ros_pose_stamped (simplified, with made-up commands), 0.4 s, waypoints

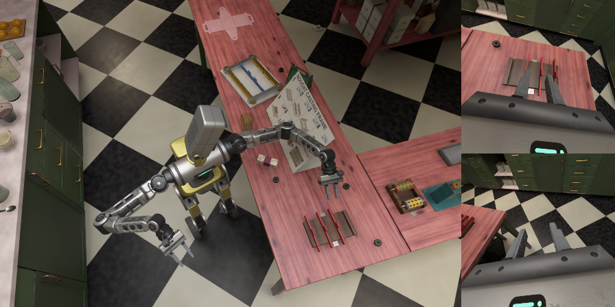R 434 -266 1215, 83 18 -53, 21 -98 0, 46. L 529 486 1157, 75 -25 -61, -32 -95 0, 30. Base. Camera 752 -176 2547, -44 22 -87, 51 86 -3
right_pose: {position: {x: 0.4343, y: -0.2664, z: 1.2154}, orientation: {x: -0.870, y: -0.093, z: -0.483, w: 0.049}}
right_gripper: {position: 0.0463}
left_pose: {position: {x: 0.5285, y: 0.4862, z: 1.1571}, orientation: {x: 0.886, y: -0.145, z: 0.434, w: 0.072}}
left_gripper: {position: 0.0298}
base: {forward: 0.0000, left: 0.0000, turn_left: 0.000}

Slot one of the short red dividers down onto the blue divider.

right_pose: {position: {x: 0.4344, y: -0.2668, z: 1.2157}, orientation: {x: -0.869, y: -0.093, z: -0.483, w: 0.049}}
left_pose: {position: {x: 0.6272, y: 0.4885, z: 1.0299}, orientation: {x: 0.891, y: -0.119, z: 0.435, w: 0.056}}
base: {forward: -0.0001, left: -0.0001, turn_left: 0.000}
